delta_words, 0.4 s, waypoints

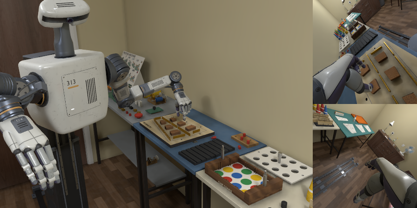R -290 382 634, 0 100 0, 76 0 -65, 96, tips 15 -12 123, 21 106 124, 4 106 125, -13 107 122, -28 104 102. L 109 667 1629, 0 100 -2, -40 2 92, 38, tips 15 -9 124, 15 -80 126, 6 -43 74, -10 -40 66, -21 -39 60. Base. Camera 751, -2 34 94, 100 5 0

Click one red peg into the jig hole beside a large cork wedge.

R right 0 L right 87 up 1 near 54 tipnear 1 ccw 2 tipright 1 close 21t500484500i500512500m499500500r500499500l500500500 B500500500
